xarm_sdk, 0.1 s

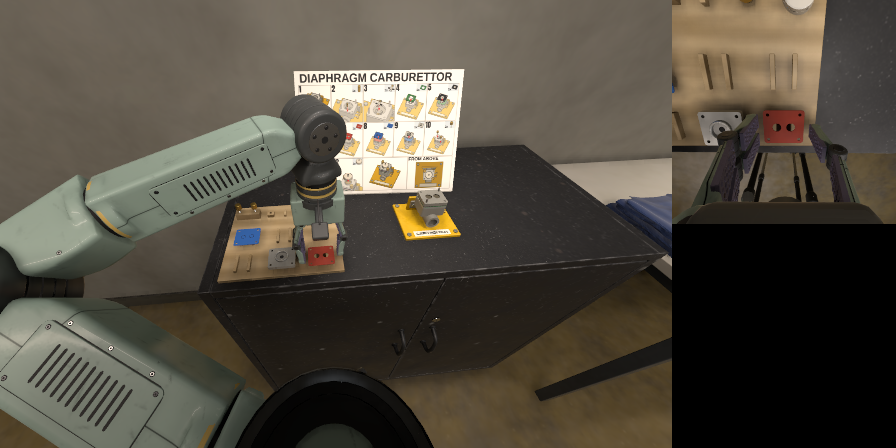R 551 24 40, 0 0 -100, 9 -100 0, 64. Camera 237 -1 423, 71 -1 -71, -2 -100 0
arm.set_servo_cartesian([550.6, 24.5, 39.7, -180.0, -0.1, 4.9])
arm.set_gripper_position(451)

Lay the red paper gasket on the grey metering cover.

arm.set_servo_cartesian([551.4, 24.6, 32.7, -180.0, -0.2, 4.9])
